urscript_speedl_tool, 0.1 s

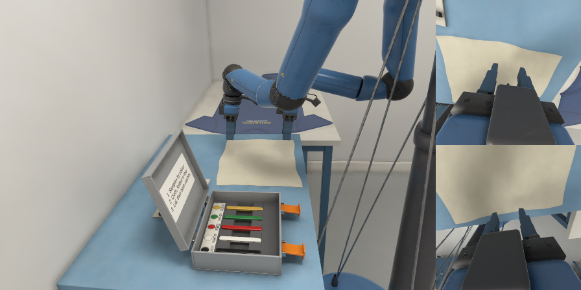R 219 479 1141, -10 100 1, 15 0 99, 45. L 16 477 1171, -10 99 1, 15 0 99, 45. Base. Camera 579, -3 41 91, 100 7 0

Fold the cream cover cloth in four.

speedl(in_tool([0.000, 0.000, 0.000, 0.00, 0.00, 0.00]), a=5) # right
rq_move(134) # right
speedl(in_tool([0.000, 0.000, 0.000, 0.00, 0.00, 0.00]), a=5) # left
rq_move(133) # left
set_base([-0.001, 0.004, 0.00])
